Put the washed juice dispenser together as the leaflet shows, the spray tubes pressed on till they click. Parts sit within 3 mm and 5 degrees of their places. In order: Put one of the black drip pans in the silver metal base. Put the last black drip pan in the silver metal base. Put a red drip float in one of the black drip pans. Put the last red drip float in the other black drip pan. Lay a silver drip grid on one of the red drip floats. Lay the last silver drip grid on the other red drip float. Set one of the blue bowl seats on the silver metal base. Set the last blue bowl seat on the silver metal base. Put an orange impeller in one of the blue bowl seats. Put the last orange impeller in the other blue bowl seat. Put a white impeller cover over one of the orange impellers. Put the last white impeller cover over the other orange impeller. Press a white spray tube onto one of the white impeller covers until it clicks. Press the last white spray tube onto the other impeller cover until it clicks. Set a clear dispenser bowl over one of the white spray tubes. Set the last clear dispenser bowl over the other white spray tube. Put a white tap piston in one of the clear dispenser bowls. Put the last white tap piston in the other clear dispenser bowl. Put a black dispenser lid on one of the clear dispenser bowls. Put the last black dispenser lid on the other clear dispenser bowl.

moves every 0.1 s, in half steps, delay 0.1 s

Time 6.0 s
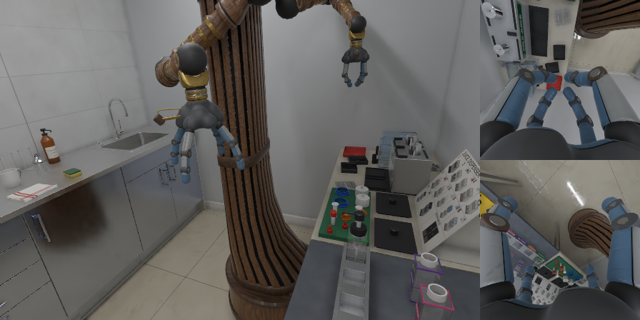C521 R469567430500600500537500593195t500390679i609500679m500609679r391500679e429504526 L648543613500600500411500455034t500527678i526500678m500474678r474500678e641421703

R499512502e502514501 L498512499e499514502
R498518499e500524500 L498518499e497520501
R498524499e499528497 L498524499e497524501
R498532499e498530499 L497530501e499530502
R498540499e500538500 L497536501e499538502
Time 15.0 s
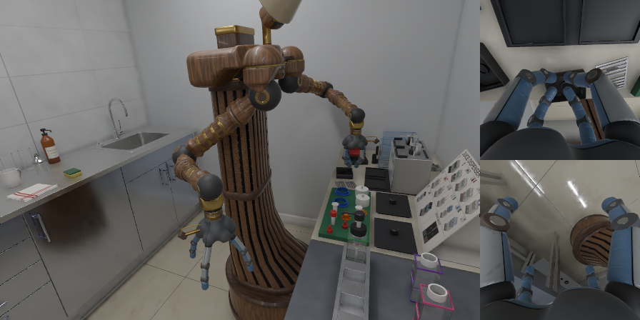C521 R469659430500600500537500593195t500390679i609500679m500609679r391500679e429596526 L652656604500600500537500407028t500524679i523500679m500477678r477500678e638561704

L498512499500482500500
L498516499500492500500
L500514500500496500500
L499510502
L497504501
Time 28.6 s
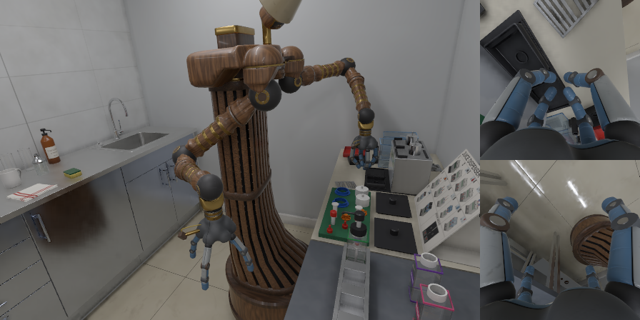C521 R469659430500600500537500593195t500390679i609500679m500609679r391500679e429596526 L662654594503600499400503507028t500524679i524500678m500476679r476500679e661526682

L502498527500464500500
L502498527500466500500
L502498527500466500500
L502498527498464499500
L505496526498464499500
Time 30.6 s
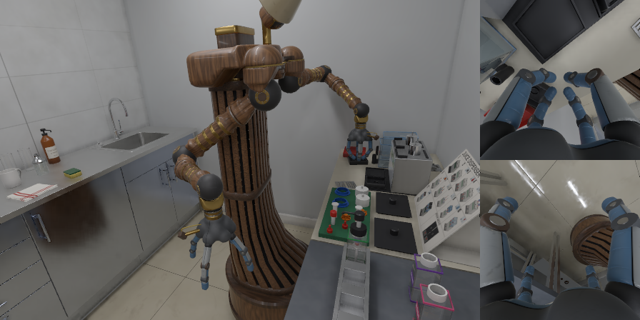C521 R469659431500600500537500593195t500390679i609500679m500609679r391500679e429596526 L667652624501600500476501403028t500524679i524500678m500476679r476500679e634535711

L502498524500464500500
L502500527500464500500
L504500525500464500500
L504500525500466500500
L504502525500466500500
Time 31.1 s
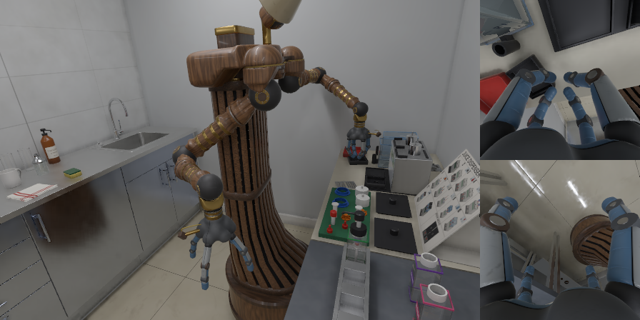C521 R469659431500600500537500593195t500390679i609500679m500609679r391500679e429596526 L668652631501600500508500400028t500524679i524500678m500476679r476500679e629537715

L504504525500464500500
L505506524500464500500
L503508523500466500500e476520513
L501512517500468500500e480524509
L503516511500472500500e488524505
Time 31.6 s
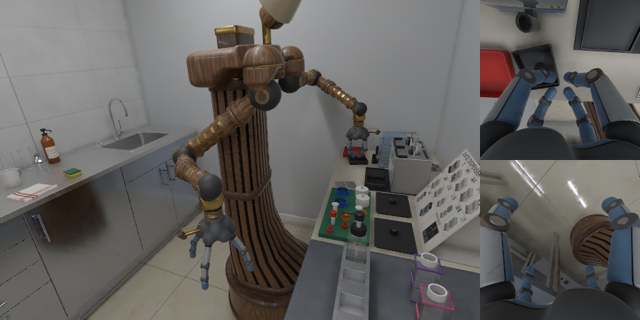C521 R469659431500600500537500593195t500390679i609500679m500609679r391500679e429596526 L670654639500600500544500410028t500524679i524500678m500476679r476500679e621542720

L500518504500482500500
L499518502500492500500
L500514500
L499510497
hold
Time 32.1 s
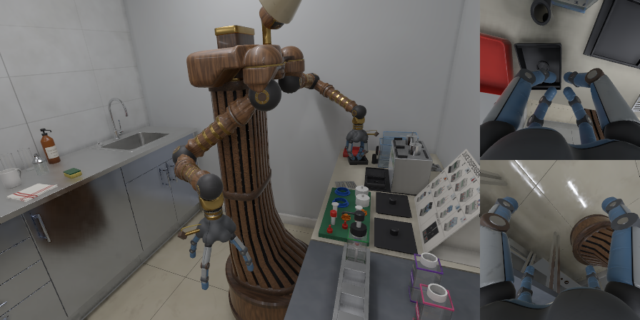C521 R469659431500600500537500593195t500390679i609500679m500609679r391500679e429596526 L670659640500600500555500416028t500524679i524500678m500476679r476500679e620546720

hold
hold
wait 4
L501508498
L501520498
L498528499
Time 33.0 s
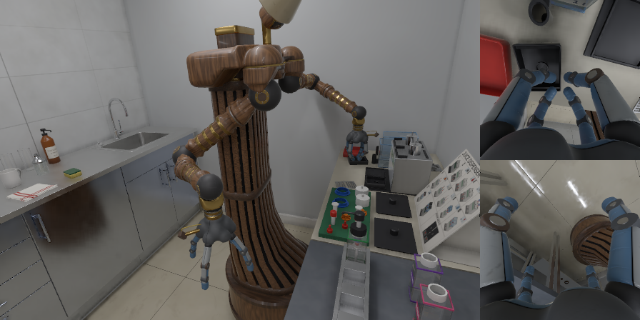C521 R469659431500600500537500593195t500390679i609500679m500609679r391500679e429596526 L670660640500600500555500416028t500524679i524500678m500476679r476500679e620547720

L498528499t500497500i498500501m500503500r503500500
L500522500t500495500i496500501m500505500r505500500
L498512499t500495500m500505500r505500500
L498504499t500495500i494500500m500505500r505500500
Lt500495500i494500499m500505500r505500500
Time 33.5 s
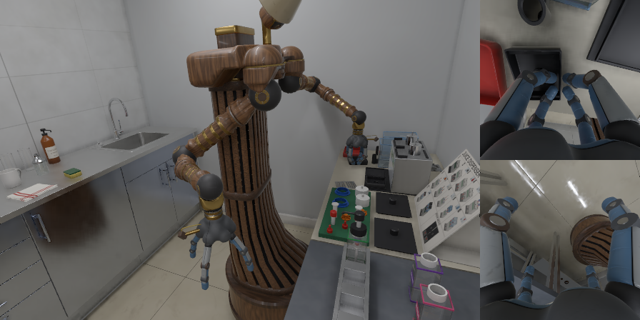C521 R469659431500600500537500593195t500390679i609500679m500609679r391500679e429596526 L670667639500600500555500416018t500519679i521500679m500481679r480500679e621551719

Lt500495500i494500499m500505500r505500500
Lt500495500i494500500m500505500r506500500
Lt500494500i495500500m500505500r506500500
Lt500500499i495500500m499501500r506500500
Lt500494496i491501495m499509495r509500495
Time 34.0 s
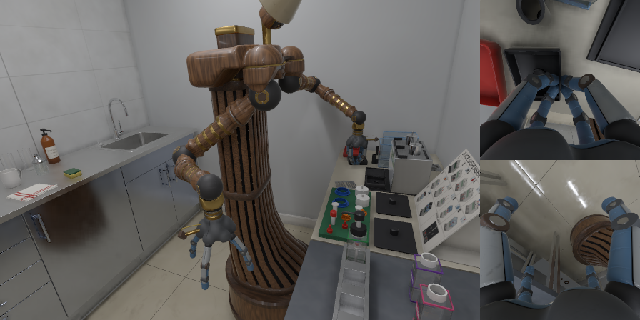C521 R469659431500600500537500593195t500390679i609500679m500609679r391500679e429596526 L670667639500600500555500416008t500514680i514500680m501486680r486500680e621551719

Lt500484489i477501484m499524484r523500484
Lt500474483i465501472m499536472r535499472
Lt500474481i464501470m499537470r536499470
Lt500475482m499536471
L498488499t500476483i465502472m499535472r534498472
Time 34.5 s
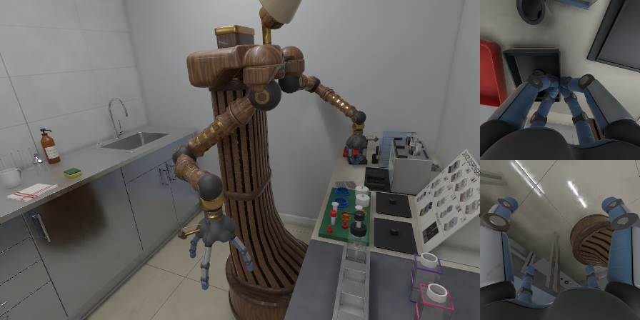C521 R469659431500600500537500593195t500390679i609500679m500609679r391500679e429596526 L670667640500600500555500416002t500510677i511499677m501489677r490501677e621551719

L498478499500502500500
L498476499500510500500r533498473
L492478498500518500500
L484478495500526500500
L475478495500534500500
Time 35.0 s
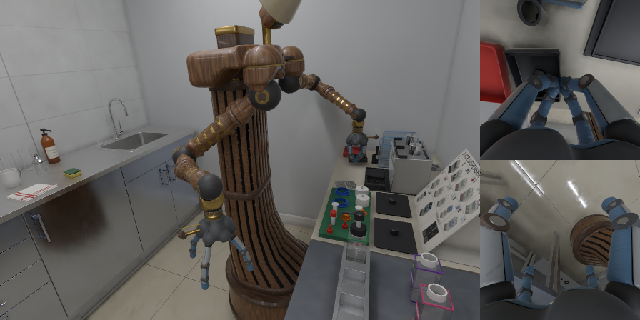C521 R469659431500600500537500593195t500390679i609500679m500609679r391500679e429596526 L669663639500600500548500412002t500510677i511499677m501489677r490501677e621547719

L469482493500536500500
L466488494500534500500
L471492494500528500500i465503472r533497473
L477494496500522500500e497492501
L480496495502520501500
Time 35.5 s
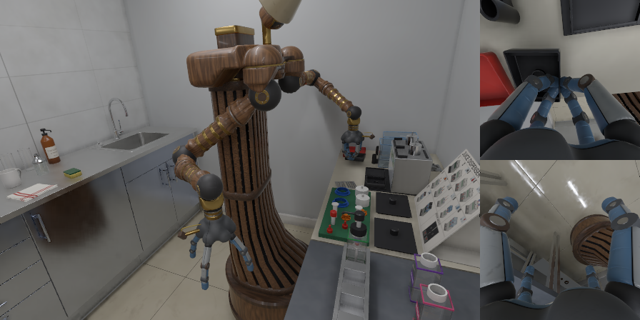C521 R469659431500600500537500593195t500390679i609500679m500609679r391500679e429596526 L662659638500600500519500402002t500510677i511499677m501489677r490501677e621539720

L481496493502520501500
L480494486500524500500
L483494478500530500500
L491494472500534500500i465504472m498535472r533496473
L503494467500536500500
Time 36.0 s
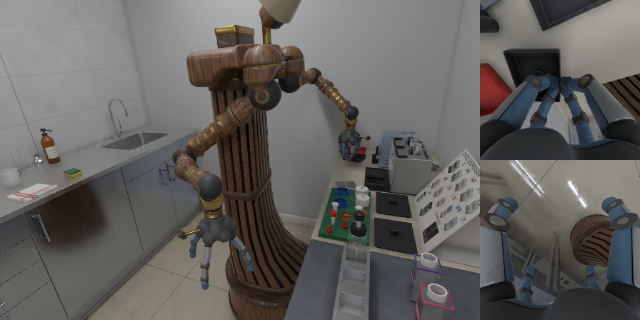C521 R469659431500600500537500593195t500390679i609500679m500609679r391500679e429596526 L657658635500600500495500400002t500510677i511499677m501489677r490501677e623537719

L515494467500536500500
L520494470500534500500
L521496473500534500500
L520496475500534500500
L517496480500528500500
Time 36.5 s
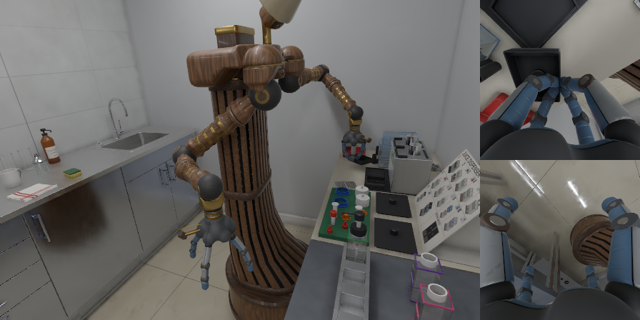C521 R469659431500600500537500593195t500390679i609500679m500609679r391500679e429596526 L661657627500600500461500408002t500510677i511499677m501489677r490501677e634533711

L515496483498520499500i465505472r533495473
L515496483498522499500
L517496482500526500500
L521498480500530500500e524498475
Re498500499 L523498477500534500500
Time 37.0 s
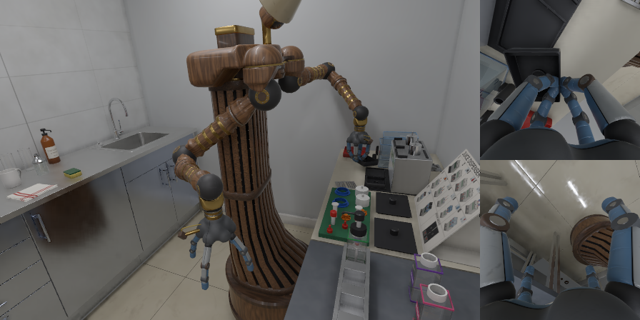C521 R469659431500600500537500593195t500390679i609500679m500609679r391500679e429596526 L666656621500600500437500422002t500510677i511499678m501489677r490501677e643530704

L523498474501536498500
R498500499 L525500473499536497500
L523506474498534499500t501477484i465506471m498536472r533494473
L522504478500534500500
L518508481500532500500
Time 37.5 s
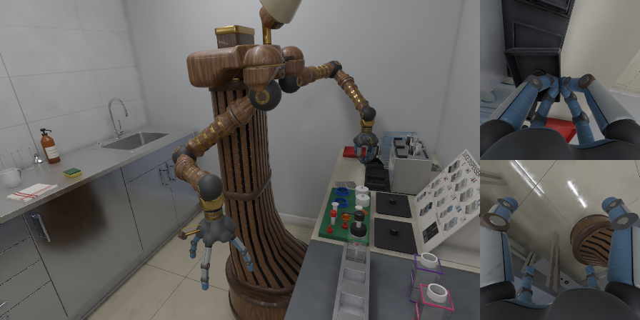C521 R469659430500600500537500593195t500390679i609500679m500609679r391500679e429596526 L673657614500600500416500446002t500510677i511499677m501489678r490501677e649528697

L514512485500526500500
L507514492498518499500
L502512497499512497500
L498510499
L498506499500502500500
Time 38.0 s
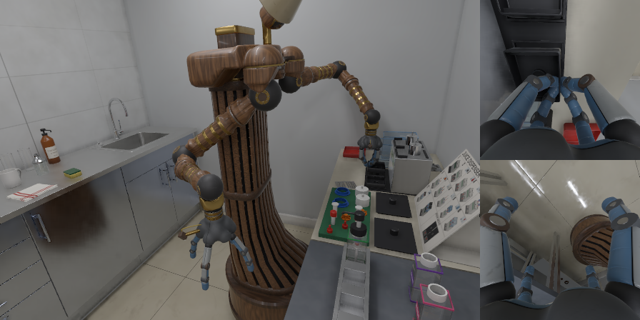C521 R469659430500600500537500593195t500390679i609500679m500609679r391500679e429596526 L676661611500600500406500466002t500510677i511499677m501489678r490501677e654529692

hold
Lt501477484i465507471r533493473
L497498501
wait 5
Lt501477484m497536471r533492473
Lt501477484
Lt501477484i464508470
Lt501477484
Lt501477484r533491473
L497500498504500500500t501477484
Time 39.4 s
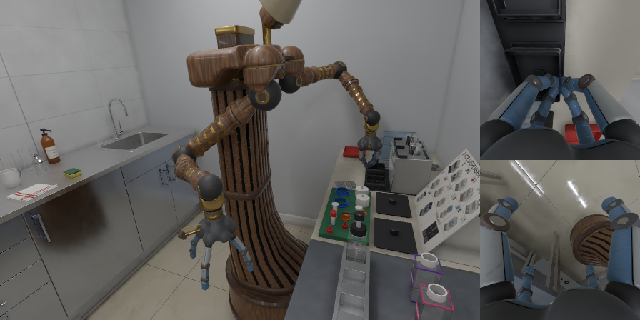C521 R469659430500600500537500593195t500390679i609500679m500609679r391500679e429596526 L676662611500600500406500467002t500510677i511499677m501489677r490500677e654530692

L496504495507498500500t501477484
L498506496t501477484
L498506499502500501500t502477484
L499502497t502477484
L499500495t502477484
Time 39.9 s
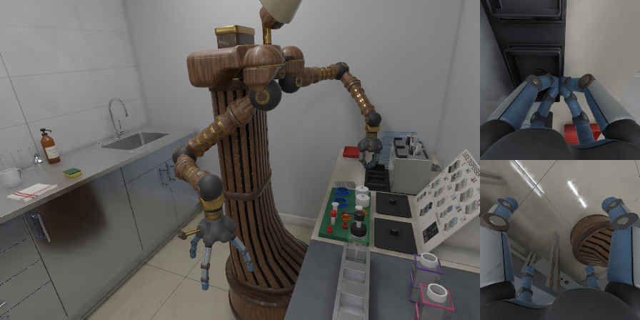C521 R469659430500600500537500593195t500390679i609500679m500609679r391500679e429596526 L676663610499600504406500466002t500510677i511499677m501489677r490500677e656531688

L499500495498500499500t502477484i464509470
L499502497497500498500t502477484
L499504502493500496500t502477484r533490473
L495508504491500495500t502477484
L495508504493500496500t502477484
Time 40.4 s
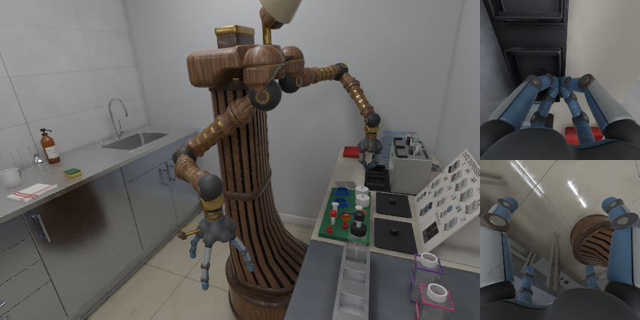C521 R469659430500600500537500593195t500390679i609500679m500609679r391500679e429596526 L676665610501600500406501466002t500510677i511499677m501489677r490500677e655532690

L497506505t502477484
L498502503t502477484
Lt502477485
Lt502477485
Lt502477485
L499502502t502477484
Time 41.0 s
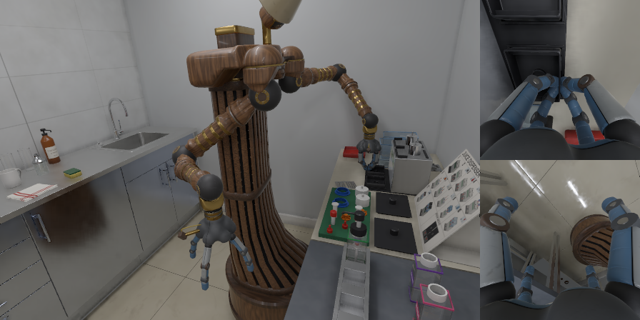C521 R469659430500600500537500593195t500390679i609500679m500609679r391500679e429596526 L676666610502600498406501466002t500510677i511499678m501489678r490500677e653533692

Lt502477484
L499504502t501483489i471503479m497529480r526497482
Lt500494497i490503494m499510494r509497495
Lt500501500i501500500m500499500r499500500
Lt500501500r499500500
Lt500502500i501501499m499499499r498500500
Lt500503500i501501499m499499499r497500500
Lt500504500i501501499m499499499r496500500
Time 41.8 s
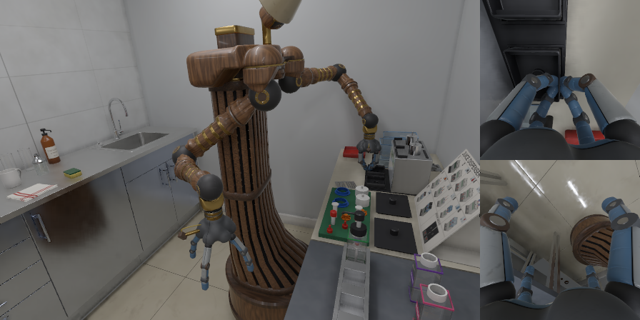C521 R469659430500600500537500593195t500390679i609500679m500609679r391500679e429596526 L676666610502600498406501466007t500512677i514498678m502485678r489500677e653533692

Li501501499m499499499
L497500501t500505501i502501499m499498499r495500501
L497486501t500509502i505502500m498495500r491500502
L497472501t500509502m499495501r490500502
L497466498t500504501i503501501m499497501r495500501
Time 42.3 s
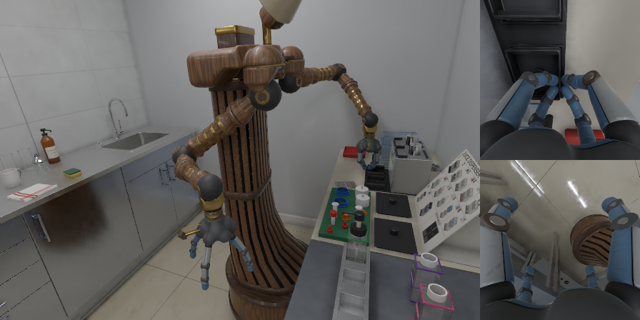C521 R469659430500600500537500593195t500390679i609500679m500609679r391500679e429596526 L676664610502600498406502466018t500519678i518500677m501482677r482500678e653533693

L490466489t500500501i501500501m500499501r499500500e498482503
Re500500500 L474468466500502500500t500498500r502500500
L457472439
L443478424502502501500
L439480415502504501500
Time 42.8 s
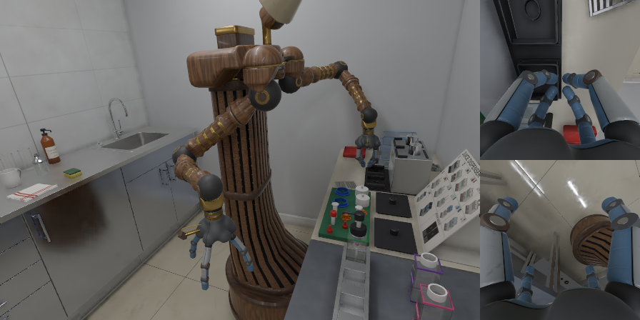C521 R469659431500600500537500593195t500390679i609500679m500609679r391500679e429596526 L669655601502600498406502467021t500520679i520500678m500480678r480500678e655529690

L437486414
L437488414500504500500
L437488414
L436490415499502502500
L436490415499504502500
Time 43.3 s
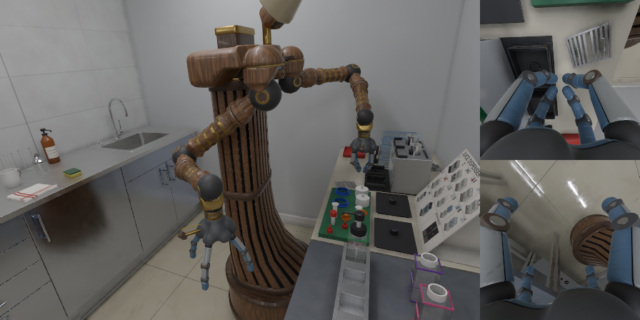C521 R469659430500600500537500593195t500390679i609500679m500609679r391500679e429596526 L650652574502600499405501470021t500520679i520500678m500480678r480500678e669536666

L437490414500504500500
L438490417500504500500e527532400
L436490415e521534398
L436490415500502500500e517532394
L436490415500504500500
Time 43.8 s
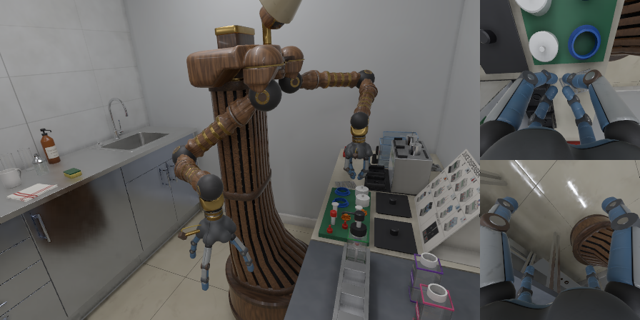C521 R469659430500600500537500593195t500390679i609500679m500609679r391500679e429596526 L634649552502600499404501473021t500520679i520500678m500480678r480500678e675543644

L438492417499504502500
L438490417499504502500
L438490417
L438490417500502500500
L438490417500504500500
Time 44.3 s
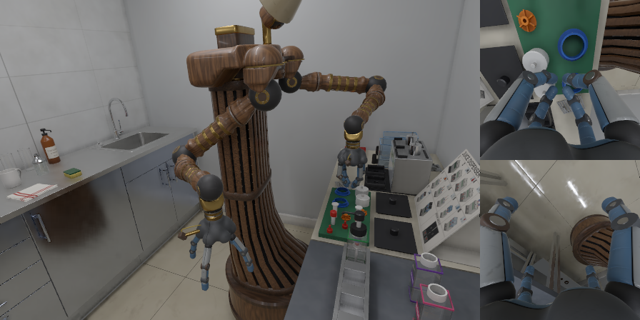C521 R469659430500600500537500593195t500390679i609500679m500609679r391500679e429595526 L617647528501600500403501476021t500520679i520500678m500480678r480500678e676549612

L438490417e475518397
L437490418497504501500
L437490418497504501500
L438490417
L438490417499504502500
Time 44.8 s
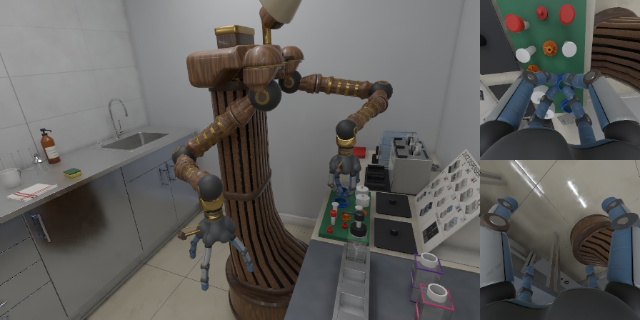C521 R469659430500600500537500593195t500390679i609500679m500609679r391500679e429596526 L599644504501600500402501479021t500520679i520500678m500480678r480500678e668552582

L438492417
L437496418497504501500
L437502418e440516418
L440508420498502499500
L449522433498504499500
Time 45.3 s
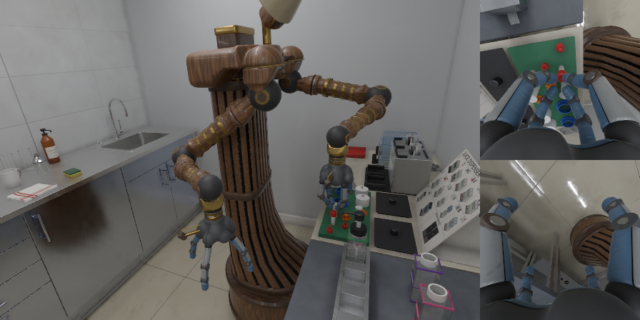C521 R469659430500600500537500593195t500390679i609500679m500609679r391500679e429596526 L582644479500600501402500482021t500520679i520500678m500480678r480500678e654554556

L460532446
L478536471497502501500
L492534493
L501522503
L502512504
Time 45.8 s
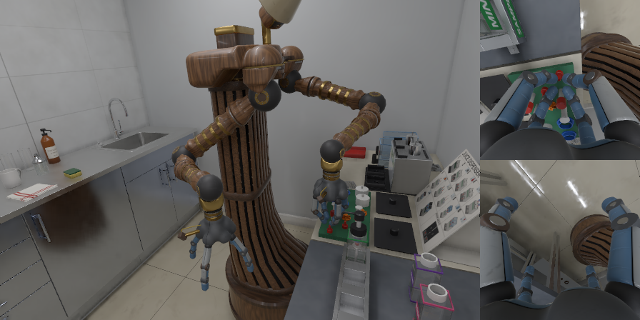C521 R469659430500600500537500593195t500390679i609500679m500609679r391500679e429595526 L574653469500600501401500484021t500520679i520500678m500480678r480500678e642559545

hold
hold
hold
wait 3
L500498504
L499498506
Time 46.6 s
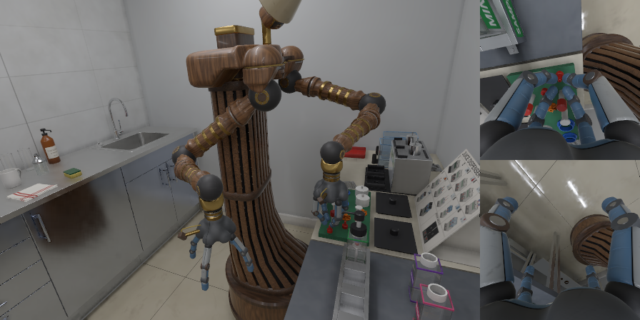C521 R469659430500600500537500593195t500390679i609500679m500609679r391500679e429596526 L575654469500600500401500484021t500520679i520500678m500480678r480500678e642560545

hold
hold
hold
L499508502
L499516502
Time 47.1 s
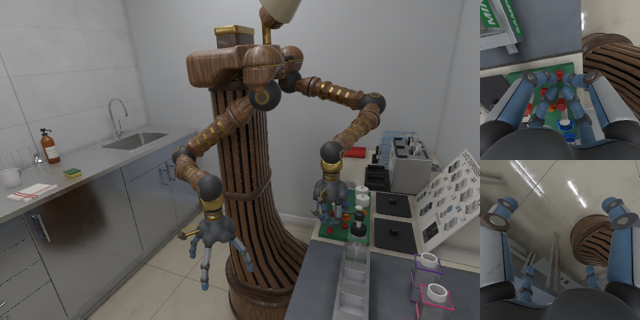C521 R469659430500600500537500593195t500390679i609500679m500609679r391500679e429596526 L575654470500600500401500484021t500520679i520500678m500480678r480500678e643560545

L498522503
L501524503t500498500i498500500m500502500r502500500
L501518503t500496500i496500500m500504500r504500500
L499508502t500496500m500504500
L499502502t500496500i496500500m500505500r504500500
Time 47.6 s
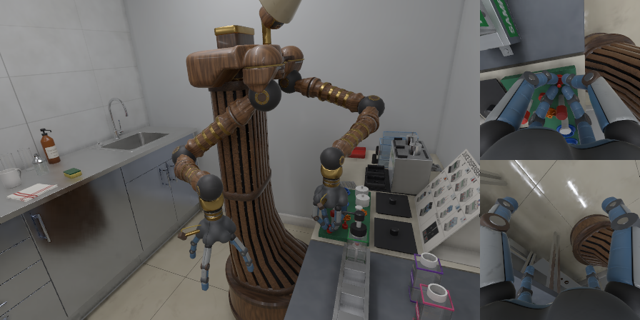C521 R469659430500600500537500593195t500390679i609500679m500609679r391500679e429595526 L575660470500600500401500484015t500517679i517500679m500483679r483500679e641563545

Lt500496500i495500500m500505500r504500500
Lt500496500m500505500r504500500
Lt500495500i495500500m500505500r505500500
Lt500495500i495500500m500505500r505500500
Lt500501500i494500500m500501500r505500500
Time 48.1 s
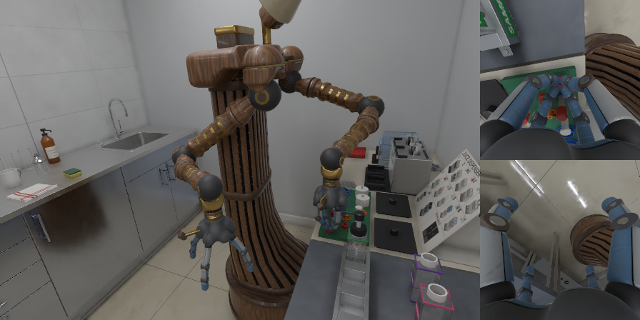C521 R469659430500600500537500593195t500390679i609500679m500609679r391500679e429595526 L575660470500600500401500484006t500512679i513500679m500487680r487500679e641563545

Lt500497498i496500497m500505497r503500497
Lt500494496i492500494m500509494r508500495
Lt500490495i488500492m500513492r512500492
L498490503t500491495i488500493m500513493
L500474504i488500493
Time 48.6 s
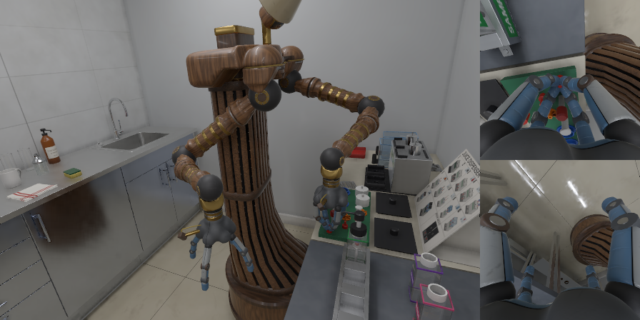C521 R469659430500600500537500593195t500390679i609500679m500609679r391500679e429596526 L575660470500600500401500484003t500511679i512500679m500489679r488500679e641563545

L504448509
L513428517
L528422535
L543428556502502501500e550466546
L554444569e559474565
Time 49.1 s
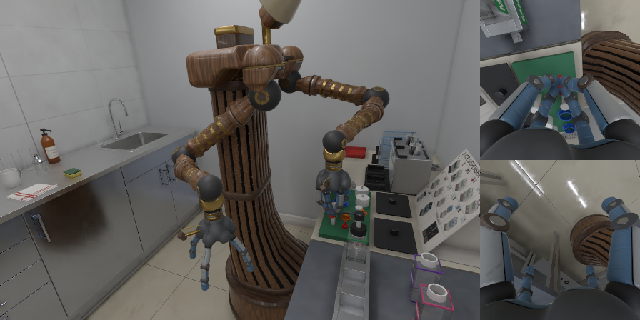C521 R469659430500600500537500593195t500390679i609500679m500609679r391500679e429595526 L580644475500600499401500484003t500511679i511500679m500489679r488500679e648555549

L562460579502502501500e558478574
L566476584
L568488585
L568496585501502498500
L567500587
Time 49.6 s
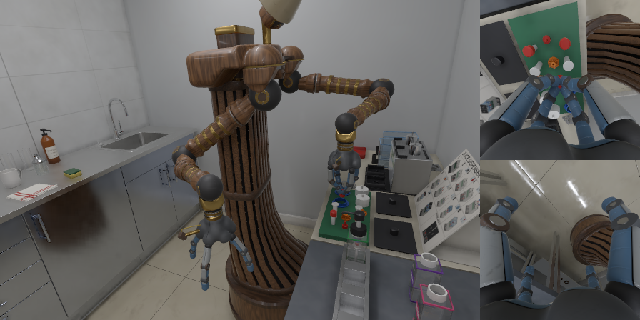C521 R469659430500600500537500593195t500390679i609500679m500609679r391500679e429595526 L598636497500600499401500485003t500511679i511500679m500489679r488500679e665549572

L567502587
L568502585e534494604
L568502585502502501500
L567504587
L568502585503502499500
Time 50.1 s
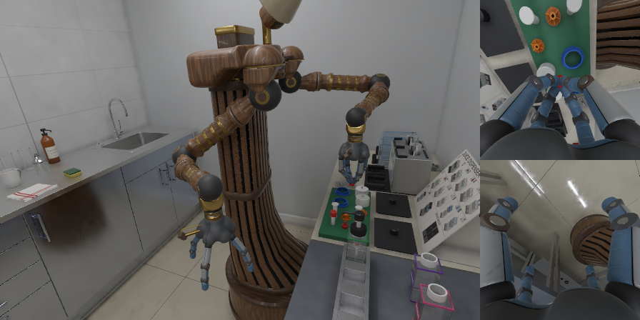C521 R469659430500600500537500593195t500390679i609500679m500609679r391500679e429596526 L619636523500600499401500487003t500511679i511500679m500489679r488500679e676545608

L568500585
L566500584
L567502587e496484612
L569502588500502500500e488486614
L568502585
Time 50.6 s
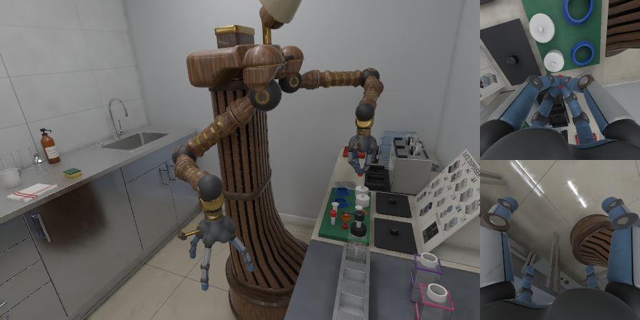C521 R469659430500600500537500593195t500390679i609500679m500609679r391500679e429595526 L638637547500600499401500489003t500511679i511500679m500489679r488500679e676539640

L566502584
L565502586503500499500
L568500585503502499500
L568500585
L566502584e462486587
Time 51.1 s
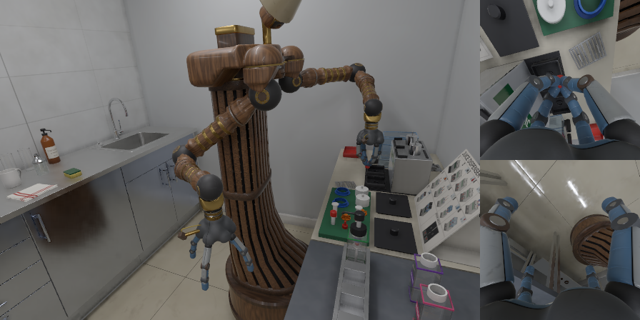C521 R469659430500600500537500593195t500390679i609500679m500609679r391500679e429595526 L656638568500600500400500490003t500511679i511500679m500489679r488500679e670533663

L566506584501500498500e461490577
L566510584501502498500
L568516582
L563528577
L557542573
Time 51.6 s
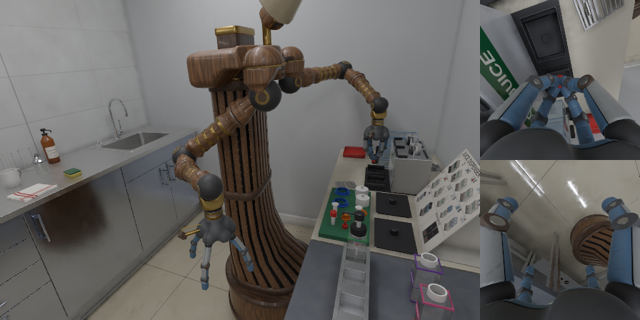C521 R469659430500600500537500593195t500390679i609500679m500609679r391500679e429596526 L675641591500600500400500491003t500511679i511500679m500489679r488500679e659530684

L542556555501502498500
L526566534
L512558514i488501493m501513492r512499493
L502540504
L497522501
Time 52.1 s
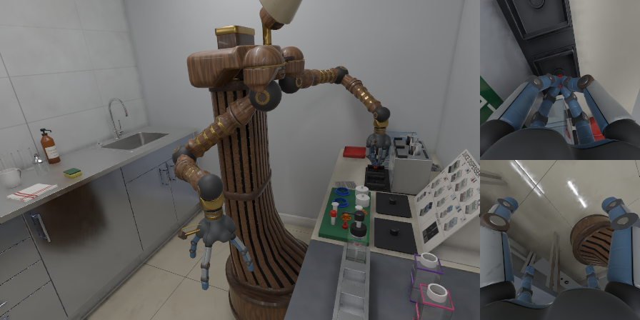C521 R469659430500600500537500593195t500390679i609500679m500609679r391500679e429596526 L684657602500600500400500492003t500511679i511500679m500489679r488500679e656537689

L498510499
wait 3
L497498501
hold
L497498498
hold
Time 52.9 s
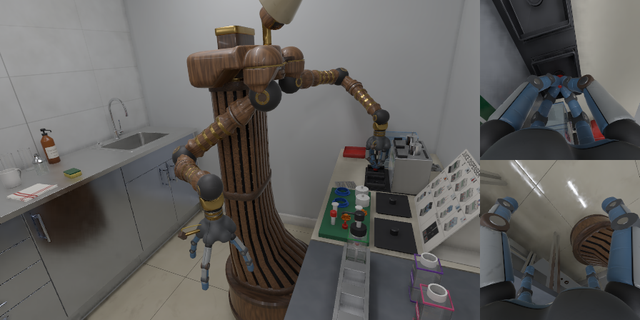C521 R469659430500600500537500593195t500390679i609500679m500609679r391500679e429596526 L684659602500600501400500492003t500511679i511500679m500489679r488500679e656539689

hold
hold
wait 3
L498504499497500498500
L498510499495500497500
L499514502
